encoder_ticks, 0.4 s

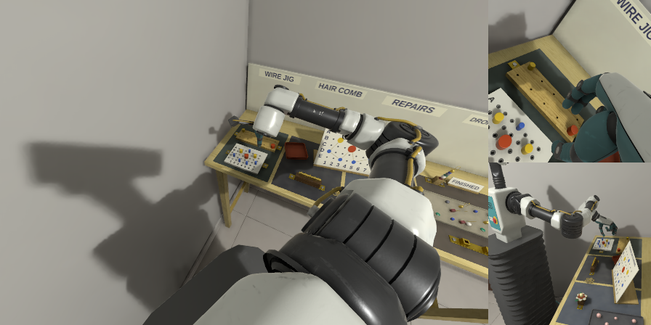R joints 2 78 116 -144 82 -106, 419 -449 959, 10 -10 -99, 67 -73 14, 45, tips 15 17 125, 24 77 126, 6 77 126, -10 40 66, -22 39 59. Torso joints 340. Base. Head -40 49. Camera 70 -56 1436, 47 -42 -77, -64 -76 2
2069,2938,3370,407,2976,847,45,15,17,125,24,77,126,6,77,126,-10,40,66,-22,39,59,340,0,0,2048,1591,2601

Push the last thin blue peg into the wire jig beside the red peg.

done
